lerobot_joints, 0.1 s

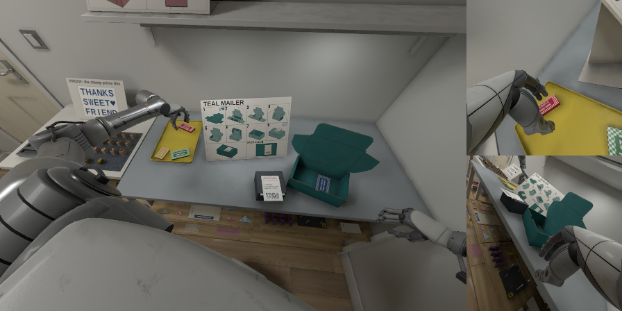R joints 21 76 -45 105 120 -29 -62, 536 -361 86, 15 24 -96, 50 82 28, 28, tips 15 28 134, 26 72 135, 7 72 135, -11 43 71. L joints 15 67 -24 81 69 -41 2, 611 621 91, 1 -2 -100, -100 7 -1, 57, tips 13 -15 134, 26 -87 135, 7 -87 135, -11 -44 71. Torso joints 825. Base. Head 28 52. Camera 121 36 717, 54 29 -79, 47 -88 0
{"right_j1.pos": 21.2, "right_j2.pos": 75.8, "right_j3.pos": -45.3, "right_j4.pos": 104.6, "right_j5.pos": 119.6, "right_j6.pos": -28.6, "right_j7.pos": -61.7, "right_grip.pos": 27, "right_thumb_x.pos": 14.9, "right_thumb_y.pos": 28.2, "right_thumb_z.pos": 133.7, "right_index_x.pos": 25.6, "right_index_y.pos": 72.2, "right_index_z.pos": 135.4, "right_middle_x.pos": 6.5, "right_middle_y.pos": 72.2, "right_middle_z.pos": 135.4, "right_ring_x.pos": -10.9, "right_ring_y.pos": 43.3, "right_ring_z.pos": 71.1, "left_j1.pos": 15.1, "left_j2.pos": 67.4, "left_j3.pos": -24.3, "left_j4.pos": 81.4, "left_j5.pos": 69.4, "left_j6.pos": -40.9, "left_j7.pos": 2.1, "left_grip.pos": 55, "left_thumb_x.pos": 12.7, "left_thumb_y.pos": -14.5, "left_thumb_z.pos": 134.1, "left_index_x.pos": 25.6, "left_index_y.pos": -87.3, "left_index_z.pos": 135.3, "left_middle_x.pos": 6.6, "left_middle_y.pos": -87.5, "left_middle_z.pos": 135.3, "left_ring_x.pos": -10.8, "left_ring_y.pos": -43.5, "left_ring_z.pos": 71.1, "t1.pos": 825.0, "forward.pos": 0.0, "left.pos": 0.0, "turn_left.pos": 0.0, "pan.pos": 28.2, "tilt.pos": 51.7}

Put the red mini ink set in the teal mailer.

{"right_j1.pos": 21.1, "right_j2.pos": 75.9, "right_j3.pos": -45.2, "right_j4.pos": 104.6, "right_j5.pos": 119.8, "right_j6.pos": -28.6, "right_j7.pos": -61.8, "right_grip.pos": 27, "right_thumb_x.pos": 15.2, "right_thumb_y.pos": 27.8, "right_thumb_z.pos": 133.7, "right_index_x.pos": 25.6, "right_index_y.pos": 72.2, "right_index_z.pos": 135.5, "right_middle_x.pos": 6.5, "right_middle_y.pos": 72.3, "right_middle_z.pos": 135.5, "right_ring_x.pos": -11.0, "right_ring_y.pos": 43.9, "right_ring_z.pos": 70.6, "left_j1.pos": 23.3, "left_j2.pos": 62.6, "left_j3.pos": -27.0, "left_j4.pos": 68.5, "left_j5.pos": 71.7, "left_j6.pos": -41.5, "left_j7.pos": -5.1, "left_grip.pos": 55, "left_thumb_x.pos": 12.2, "left_thumb_y.pos": -14.0, "left_thumb_z.pos": 134.0, "left_index_x.pos": 25.6, "left_index_y.pos": -87.5, "left_index_z.pos": 135.3, "left_middle_x.pos": 6.5, "left_middle_y.pos": -87.8, "left_middle_z.pos": 135.3, "left_ring_x.pos": -10.8, "left_ring_y.pos": -43.5, "left_ring_z.pos": 70.5, "t1.pos": 825.0, "forward.pos": 0.0, "left.pos": 0.1, "turn_left.pos": 0.0, "pan.pos": 28.1, "tilt.pos": 51.7}
